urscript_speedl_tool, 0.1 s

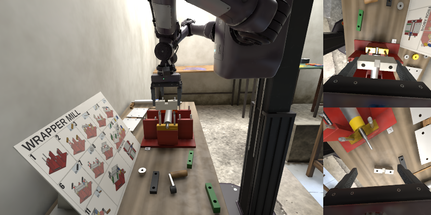R 44 282 1003, 1 100 0, -88 0 48, 105. L 10 231 697, 0 100 0, -100 0 7, 92. Base. Camera 440, -1 34 94, 100 4 0

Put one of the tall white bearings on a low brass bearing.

speedl(in_tool([-0.174, 0.074, 0.156, 0.03, 0.02, 0.43]), a=5) # right
rq_move(12) # right
speedl(in_tool([0.000, 0.000, 0.000, 0.00, 0.00, 0.00]), a=5) # left
rq_move(72) # left
set_base([0.000, 0.000, 0.00])
